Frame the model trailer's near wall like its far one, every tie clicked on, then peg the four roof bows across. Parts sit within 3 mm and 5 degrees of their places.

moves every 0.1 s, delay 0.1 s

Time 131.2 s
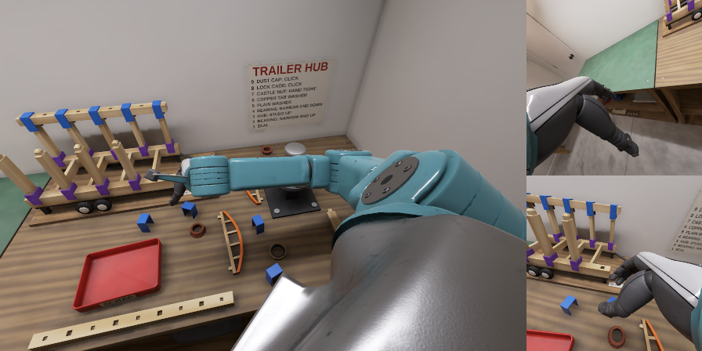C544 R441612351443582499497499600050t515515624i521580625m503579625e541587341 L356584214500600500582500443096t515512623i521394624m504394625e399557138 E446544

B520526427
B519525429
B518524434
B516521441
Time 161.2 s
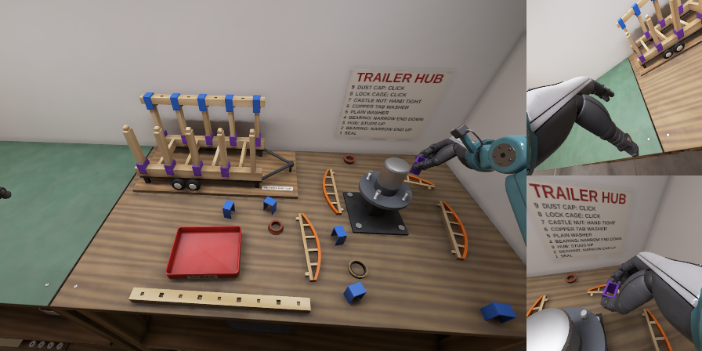C544 R596599374455582535561500579026t515525624i522565626m505566625e607593272 L379584308500600500526500403096t515512623i521394624m504394625e364557218 E486544

R457454519500493500500
R454457519501492500500
R450459518501492501500
R448461517500491501500
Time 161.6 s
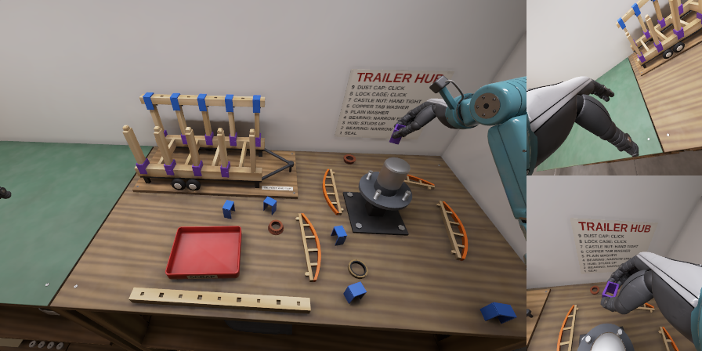C544 R577581381451582530552500585026t515525624i522565626m505566625e603585289 L379584308500600500526500403096t515512623i521394624m504394625e364557218 E486544

R447462516500491501500
R447463515501491500500
R445469513501491500500
R441476510500490500500
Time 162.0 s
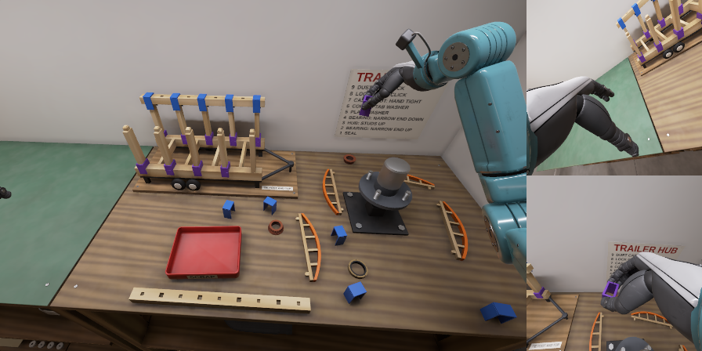C544 R554566387448582523540500592026t515525624i522565626m505566625e591576304 L379584308500600500526500403096t515512623i521394624m504394625e364557218 E486544

R438485506500490501500t503520495
R435491504501490501500
R434496502501489500500
R435499500501489500500
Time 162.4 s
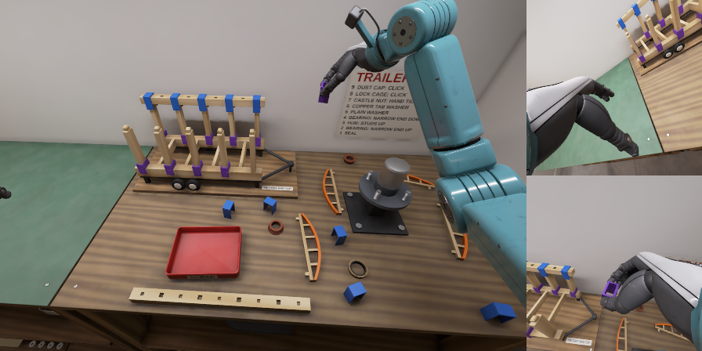C544 R526561389445582515526500597026t516525624i522565626m505566625e576573313 L379584308500600500526500403096t515512623i521394624m504394625e364557218 E486544

R437507496500490500500
R439515493500490501500
R443523491500490501500
R449527491501492500500
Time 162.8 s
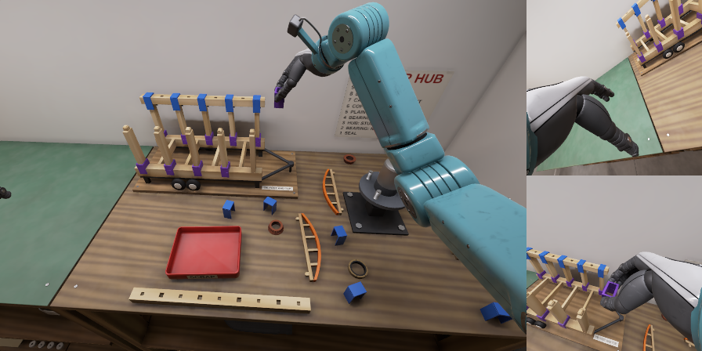C544 R503565386443582507513500599026t516525624i522565626m505566625e565573316 L379584308500600500526500403096t515512623i521394624m504394625e364557218 E486544

R464526493501494500500
R478524495
R491519498
R498511499500499501500
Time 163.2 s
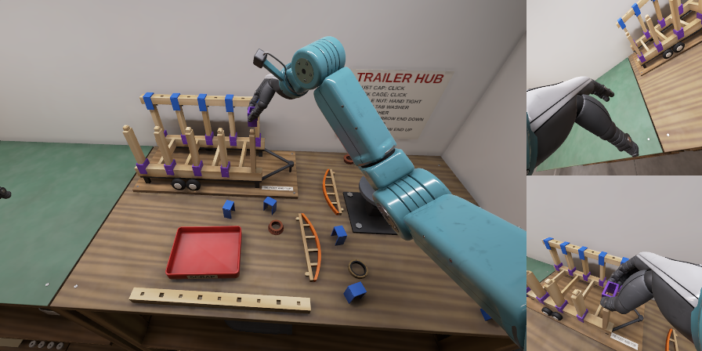C544 R489577383443582504505499600026t516525624i522565626m505566625e557580313 L379584308500600500526500403096t515512623i521394624m504394625e364556218 E486544

R500505500
R501501500500500500500
hold
hold
hold
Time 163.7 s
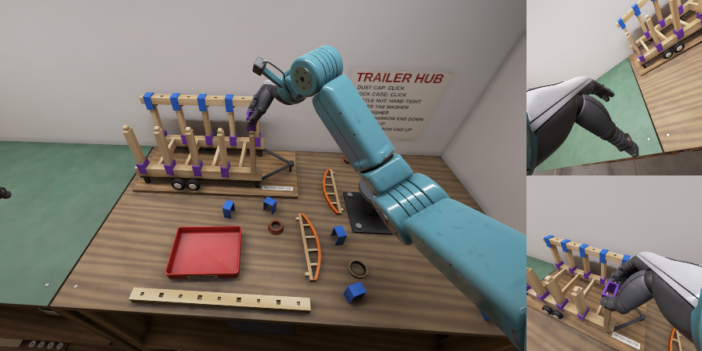C544 R489578383443582504505499600026t516525624i522565626m505566625e557581313 L379584308500600500526500403096t515512623i521394624m504394625e364556218 E486544

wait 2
R500501500500501500500
R500502501500502499500
R499504500500502499500
R499505500
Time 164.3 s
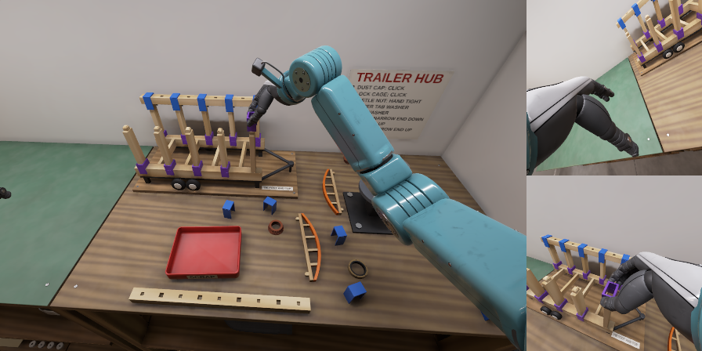C544 R489579383443582505507499600026t516525624i522565626m505566625e557581313 L379584308500600500526500403096t515512623i521394624m504394625e364556218 E486544

R500506500e504501499
R500506500
R501505500
R500505500
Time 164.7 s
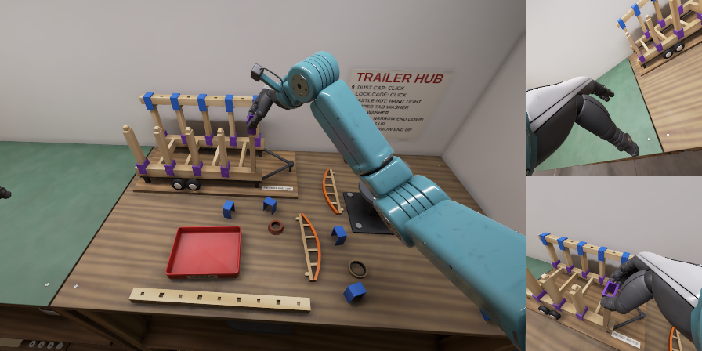C544 R489581383443582505507499600026t516525624i522565626m505566625e558581312 L379584309500600500526500403096t515512623i521394624m504394625e364556218 E486544

R500505500
R500506500
R500506500
R500505500
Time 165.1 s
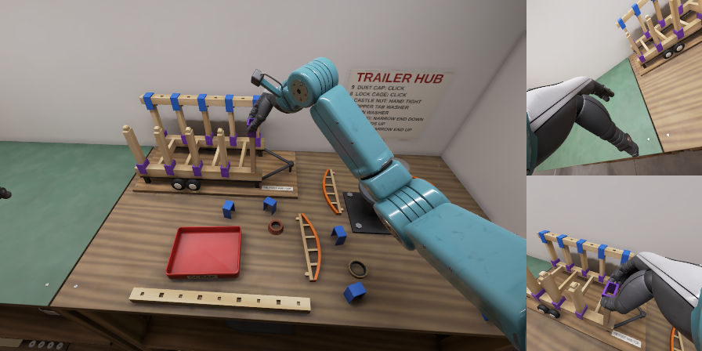C544 R489584383443582505507499600026t516525624i522565626m505566625e558583312 L379584309500600500526500403096t515512623i521394624m504394625e364557218 E486544

R500504500
hold
hold
hold
R500504500
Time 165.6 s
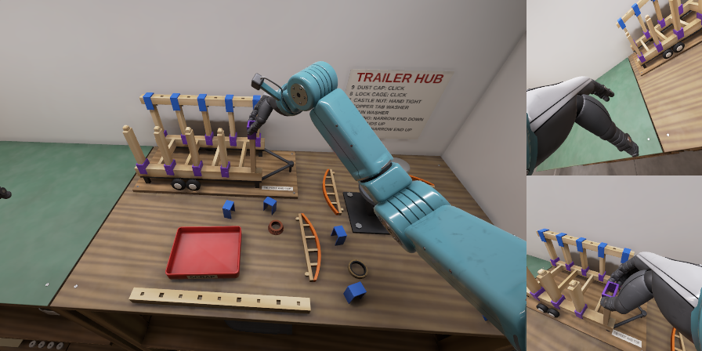C544 R489585383443582505507499600026t516525624i522565626m505566625e559583311 L379584309500600500526500403096t515512623i521394624m504394625e364557218 E486544

R500508500
R500515500
R500522500
R500533500
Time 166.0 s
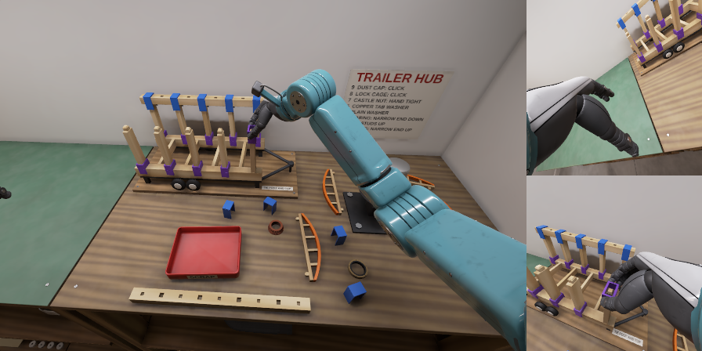C544 R489589383443582505507499600026t516525624i522565626m505566625e559585310 L379584309500600500526500403096t515512623i521394624m504394625e364557218 E486544

R500540500
R499545499
R499544500
R500538500
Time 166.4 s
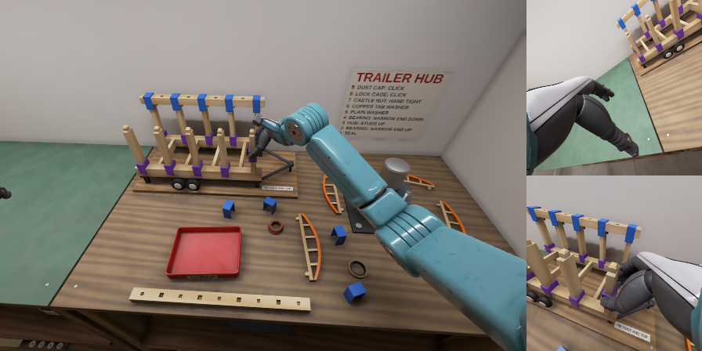C544 R489609383443582505507499600026t516525624i522565626m505566625e560594304 L379584309500600500526500403096t515512623i521394624m504394625e364557218 E486544

R501530500
R501521500
R500513500
R500507500
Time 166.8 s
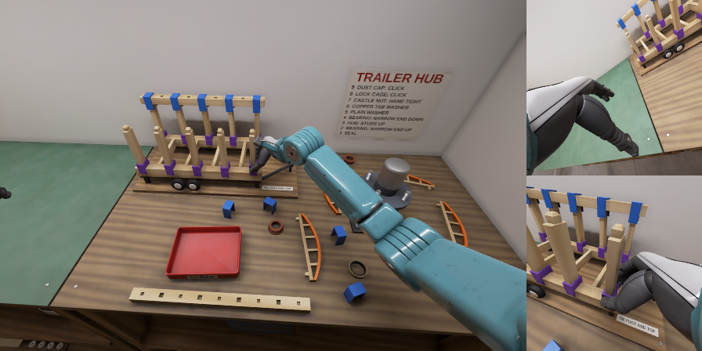C544 R489619383443582505507499600026t516525624i522565626m505566625e560597301 L379584309500600500526500403096t515512623i521394624m504394625e364556218 E486544

hold
hold
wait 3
Rt504525492i498483494m499492497
R500502500500501501500t506540482i498473488m500487494
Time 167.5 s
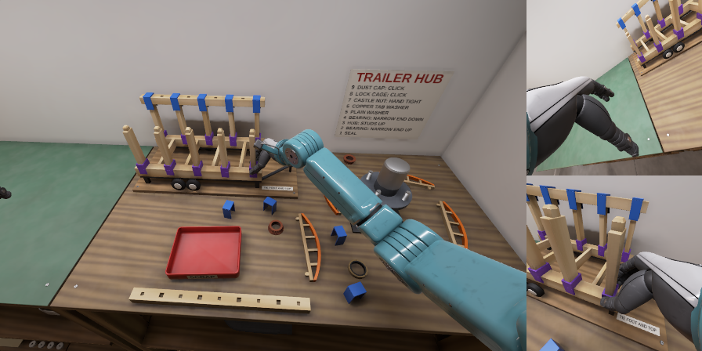C544 R489619383443582505507499600026t516525624i522565626m505566625e560597301 L379584309500600500526500403096t515512623i521394624m504394625e364557218 E486544

R500505500t507550473i498466483m500483492
R500506500
R500507500t507550473i499465482m501483493
R500509500
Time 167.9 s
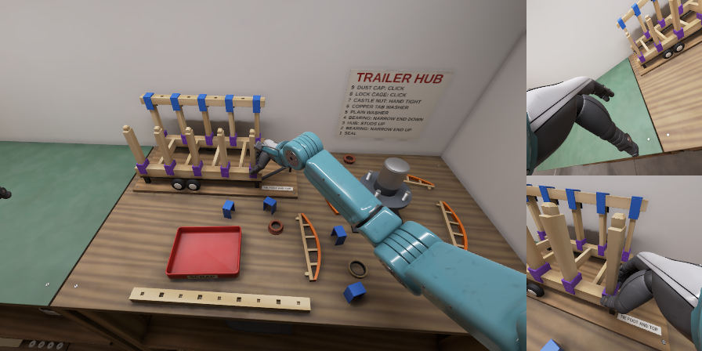C544 R489620384442582506508499600024t517526624i521565625m503565625e559597300 L379584309500600500526500403096t515512623i521394624m504394625e364557218 E486544

R500511500
R499513500
R499515500
R499517500499500499500t505550472
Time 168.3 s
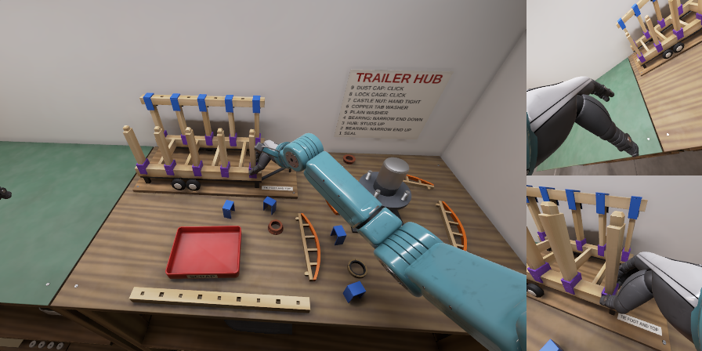C544 R489621384442581506508498600024t518526624i522565625m505565624e559598301 L379584309500600500526500403096t515512623i521394624m504394625e364557219 E486544

R499520500
R499522500
R500524500
R499526500
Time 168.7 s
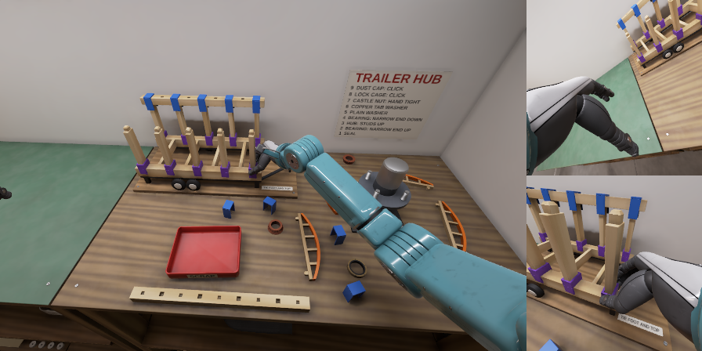C544 R488621385441580507507497600024t519526624i522565625m505565624e559598301 L379584309500600500526500403096t515512623i521394624m504394625e364557219 E486544

R499528500
R499502502499500499500
R499502501498501498500 L499502504
hold
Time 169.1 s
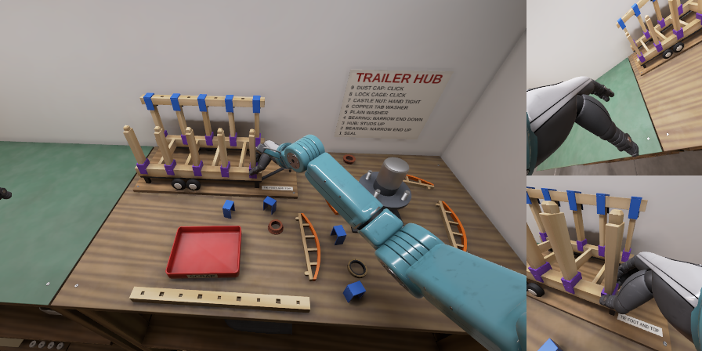C544 R489621384441581506507497600024t518525624i522564625m505564624e560598300 L379584309500600500526500403096t515512623i521394624m504394625e364557218 E486544

hold
hold
R499504501
R499504500499500499500t503538484i498475490m500488495
R499503500t501512497i499492498m500496499
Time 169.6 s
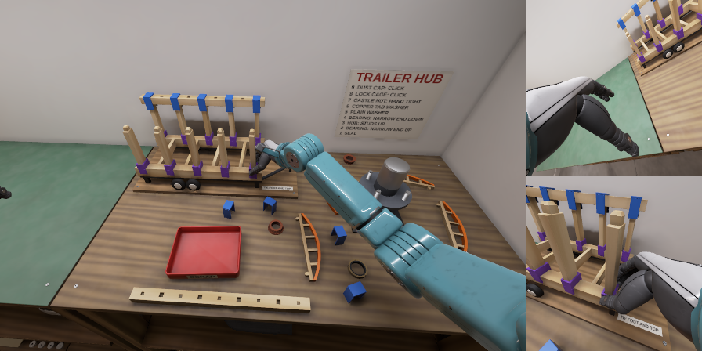C544 R489621384442581506508498600024t518525624i522564625m505564625e559598300 L379584309500600500526500403096t515512623i521394624m504394625e364557218 E486544

R499502500t500499500i500501500m500501500
Rt500499500i501501500m500501500
Rt500499500i501502500m500502500
Rt500499500i500502500m500502500
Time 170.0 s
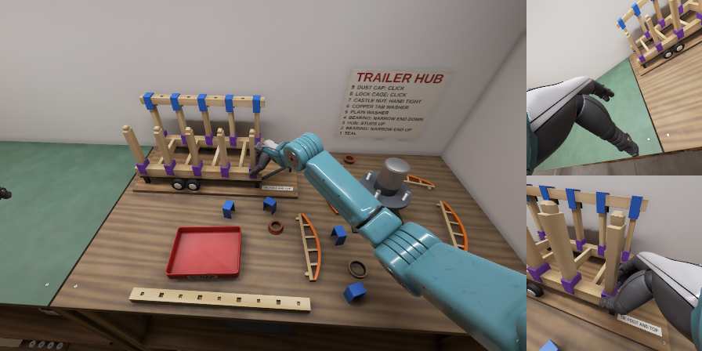C544 R489621384442581506507498600029t517522624i522566626m505566625e559598300 L379584309500600500526500403096t515512623i521394624m504394625e364557218 E486544

R501500499t500495500i500506500m500506500
R506493499t499491500i499512500m500512500
R511485499t498492500m500511500
R513482499t498496500
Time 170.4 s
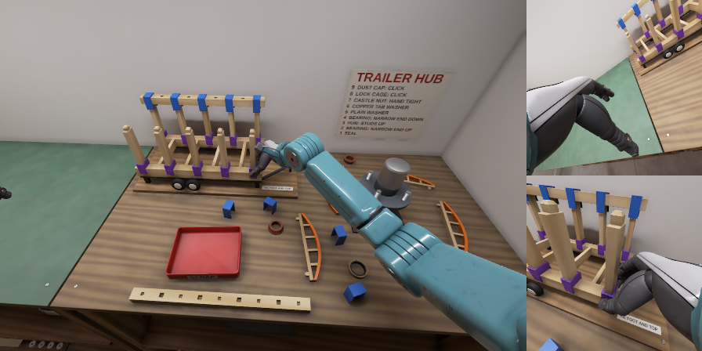C544 R490619383442582506508498600044t517516624i522575626m504575625e561597300 L379584309500600500526500403096t515512623i521394624m504394625e364557218 E486544

R512484498
R507490499
hold
Rt500501500
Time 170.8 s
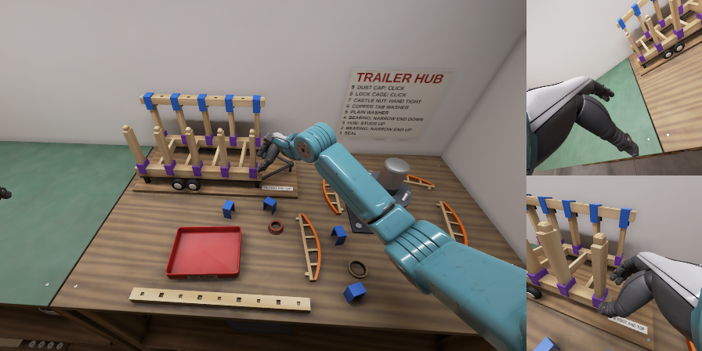C544 R494614383443582506508498600051t515514624i521579626m504579625e564597300 L379584309500600500526500403096t515512623i521394624m504394625e364557218 E486544

hold
R501499499500500499500
R506495496500499497500
R514490492500497494500
R525481485500494489500
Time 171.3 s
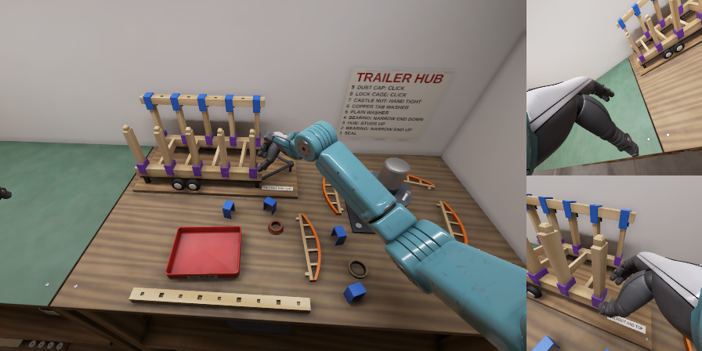C544 R496612381445583505506498600050t515514624i521579626m504579625e567596301 L379584309500600500526500403096t515512623i521394624m504394625e364557218 E486544

R534474479501492485500
R539470476501491483500
R541469475500491481500
R541468474500490481500
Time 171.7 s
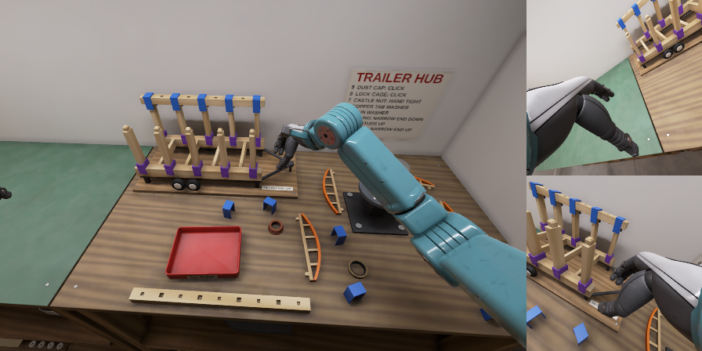C544 R509603374461592502496496600050t515514624i521579626m504579625e576591302 L379584309500600500526500403096t515512623i521394624m504394625e364557218 E486544

R541469474500490481500
R540470475500491482500
R537473477500491483500
R527480483500493487500e520479500
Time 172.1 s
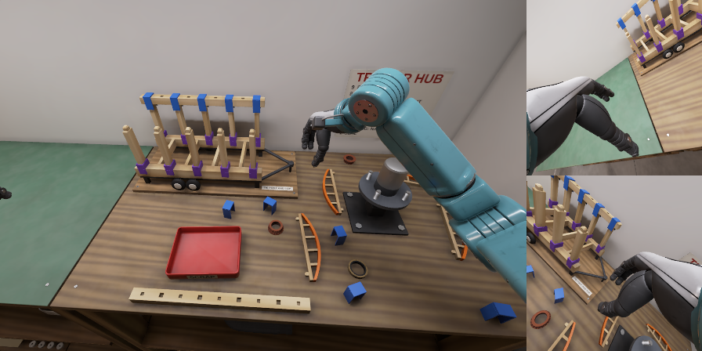C544 R527590363487599500482498598050t515514624i521579626m504579625e589582303 L379584309500600500526500403096t515512623i521394624m504394625e364557218 E486544

R517487489500496492500
R508494495500498496500
hold
R500500500
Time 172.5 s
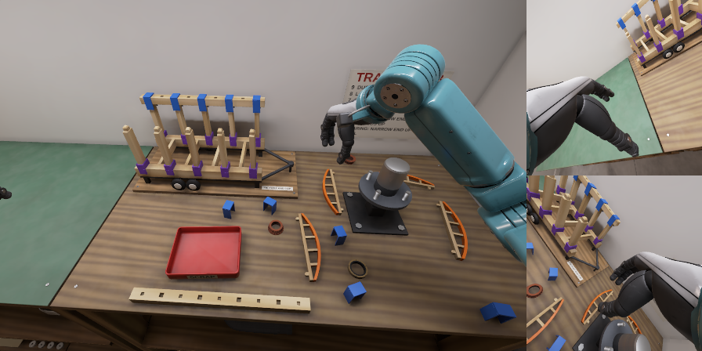C544 R536584358500600500475500597050t515514624i521579626m504579625e595576303 L379584309500600500526500403096t515512623i521394624m504394625e364557218 E486544

hold
B500500499
B500504491
B501509476
B502515461
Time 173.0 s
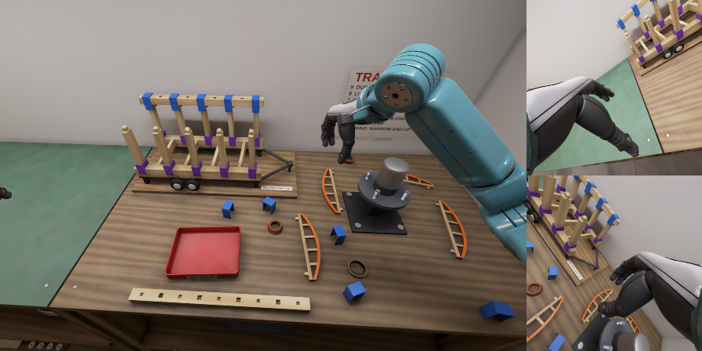C544 R536584358500600500475500597050t515514624i521579626m504579625e595576301 L379584309500600500526500403096t515512623i521394624m504394625e363557220 E486544

B503520449
B503524439
B503526433
B504526431
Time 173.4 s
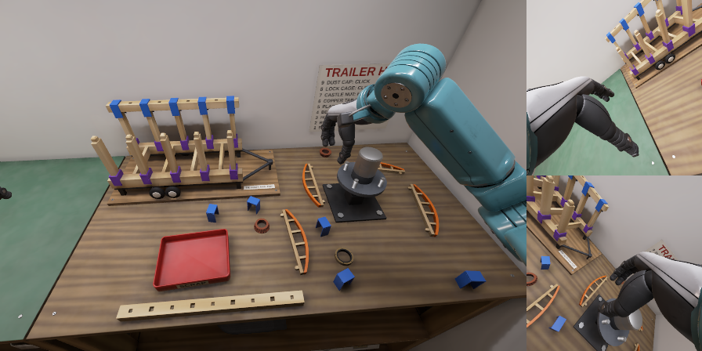C544 R536584358500600500475500597050t515514624i521579626m504579625e595576303 L379584309500600500526500403096t515512623i521394624m504394625e364557218 E486544

B504525433
B503523439
B502519449
B502515461
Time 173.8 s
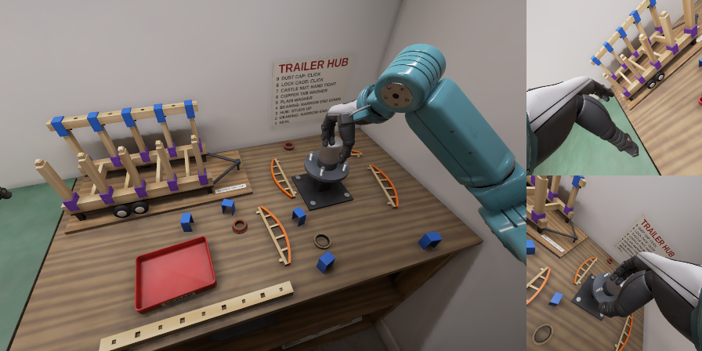C544 R536584358500600500475500597050t515514624i521579626m504579625e595576302 L379585308500600500526500403096t515512623i521394624m504394625e364557218 E486544

B501510475
B501504490
hold
hold
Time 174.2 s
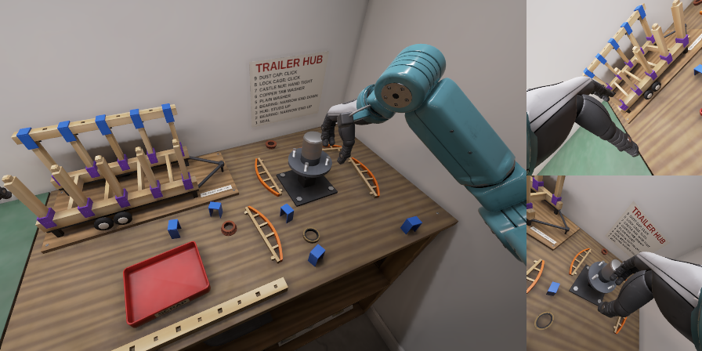C544 R536584358500600500475500597050t515514624i521579626m504579625e595576303 L379584309500600500526500403096t515512623i521394624m504394625e364557218 E486544

hold
hold
E502500
E518502
